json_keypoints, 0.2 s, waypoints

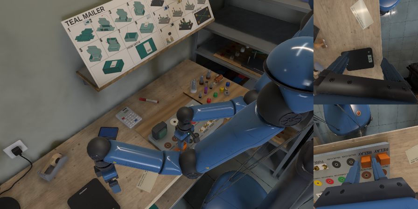R 400 118 907, 0 0 -100, 17 99 0, 37. L 501 495 1046, 0 0 -100, -86 50 0, 94. Base. Camera 85 670 1880, 44 -52 -73, -80 -59 -7
{"right": {"points": [400.2, 117.8, 1027.1, 395.3, 89.8, 907.1, 404.8, 145.5, 907.0]}, "left": {"points": [501.3, 494.6, 1166.5, 451.5, 523.2, 1046.6, 550.0, 465.9, 1046.3]}, "base": [0.0, 0.0, 0.000]}

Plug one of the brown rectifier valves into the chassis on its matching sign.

{"right": {"points": [404.4, 108.1, 1052.3, 399.4, 80.6, 932.2, 409.0, 136.4, 932.4]}, "left": {"points": [501.4, 494.6, 1166.1, 451.6, 523.2, 1046.3, 550.2, 465.9, 1045.9]}, "base": [0.5, -0.1, 0.000]}
